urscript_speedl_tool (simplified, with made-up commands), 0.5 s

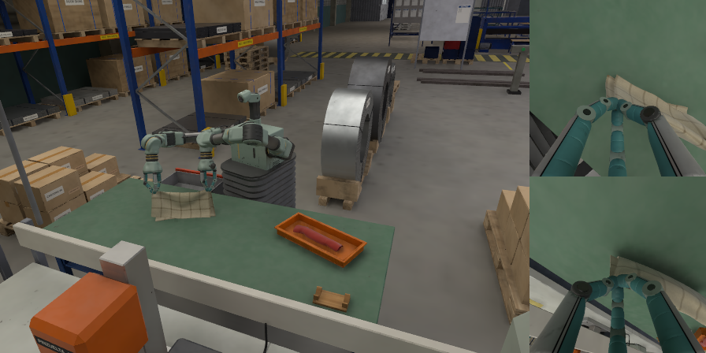R -584 831 1605, 1 93 -36, 100 -1 0, 0, tips 0 -6 146, 7 2 146, -9 5 146. L -313 830 1612, 1 93 -36, -50 -31 -81, 0, tips 0 4 147, 7 -2 148, -10 -6 147. Base. Camera 1814, -1 43 90, 100 3 0

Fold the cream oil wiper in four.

right: speedl(in_tool([0.130, -0.003, 0.043, 0.01, 0.02, 0.00]), a=5)
right: rq_move(197)
right: set_thumb([0.000, 0.000, 0.000])
right: set_index([0.000, 0.000, 0.000])
right: set_middle([0.000, 0.000, 0.000])
left: speedl(in_tool([-0.067, -0.111, 0.045, 0.01, -0.01, 0.00]), a=5)
left: rq_move(183)
left: set_thumb([0.000, 0.000, 0.000])
left: set_index([0.000, 0.000, 0.000])
left: set_middle([0.000, 0.000, 0.000])
set_base([0.000, 0.000, 0.000])
